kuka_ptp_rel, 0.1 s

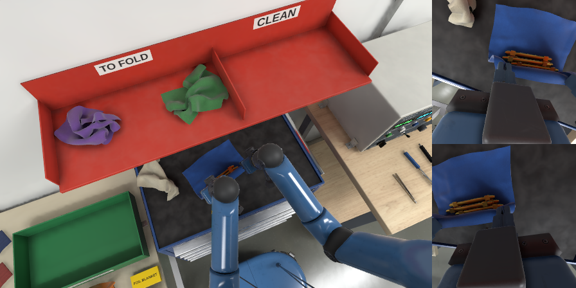R joints -18 11 103 -1 -93 2, 545 -66 82, 34 10 -93, 28 -96 0, 4. L joints -23 5 111 -13 -99 35, 500 94 84, 34 10 -93, 27 -96 0, 4. Torso joints 841. Base. Camera 238 157 991, 42 -14 -90, -37 -93 -2

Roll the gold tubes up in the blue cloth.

R: PTP_REL {A1 -0.09, A2 0.38, A3 -0.55, A4 -0.04, A5 0.16, A6 0.08}
R: GRIP(3.8)
L: PTP_REL {A1 0.33, A2 0.19, A3 -0.46, A4 0.11, A5 0.34, A6 -0.23}
L: GRIP(3.8)
